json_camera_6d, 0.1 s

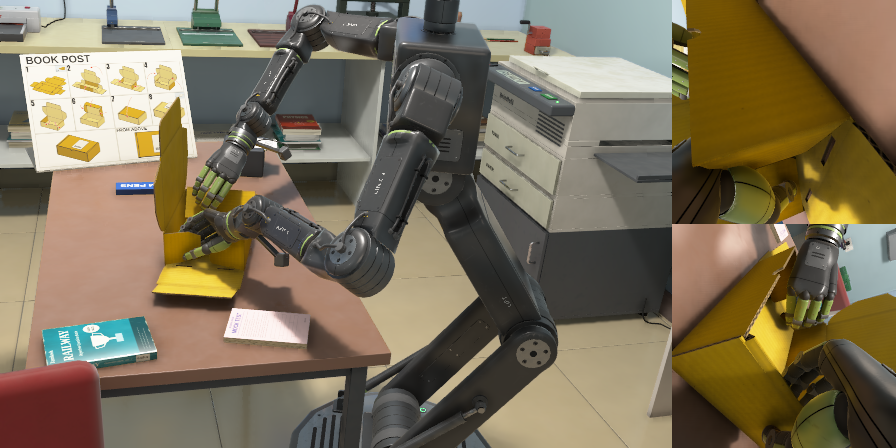R -280 -45 1809, -53 81 24, 1 28 -96, 33, tips 15 24 124, 21 72 125, 4 72 125, -13 69 121, -28 71 109. L -299 63 1633, -84 53 13, 8 35 -93, 0, tips 15 -44 122, 16 -57 125, 5 -55 124, -13 -51 121, -28 -54 109. Base. Camera 762, 8 -91 -40
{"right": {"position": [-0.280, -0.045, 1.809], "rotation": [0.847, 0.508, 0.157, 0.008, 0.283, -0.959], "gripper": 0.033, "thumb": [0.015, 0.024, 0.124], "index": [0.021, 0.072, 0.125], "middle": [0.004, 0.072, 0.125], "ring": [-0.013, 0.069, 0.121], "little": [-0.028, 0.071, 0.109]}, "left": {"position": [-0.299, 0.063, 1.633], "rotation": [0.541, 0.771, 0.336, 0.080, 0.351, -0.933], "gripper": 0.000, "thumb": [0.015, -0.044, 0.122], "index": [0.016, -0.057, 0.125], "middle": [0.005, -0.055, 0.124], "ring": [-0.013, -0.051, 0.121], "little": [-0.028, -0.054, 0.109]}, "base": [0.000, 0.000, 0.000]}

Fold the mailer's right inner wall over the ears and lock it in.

{"right": {"position": [-0.282, -0.037, 1.813], "rotation": [0.848, 0.500, 0.176, -0.006, 0.340, -0.940], "gripper": 0.014, "thumb": [0.016, 0.032, 0.123], "index": [0.021, 0.067, 0.125], "middle": [0.004, 0.069, 0.125], "ring": [-0.013, 0.068, 0.121], "little": [-0.028, 0.070, 0.109]}, "left": {"position": [-0.299, 0.073, 1.636], "rotation": [0.491, 0.799, 0.348, 0.083, 0.354, -0.931], "gripper": 0.000, "thumb": [0.020, -0.073, 0.106], "index": [0.020, -0.038, 0.116], "middle": [0.004, -0.048, 0.120], "ring": [-0.012, -0.048, 0.120], "little": [-0.028, -0.054, 0.109]}, "base": [0.000, 0.000, 0.000]}
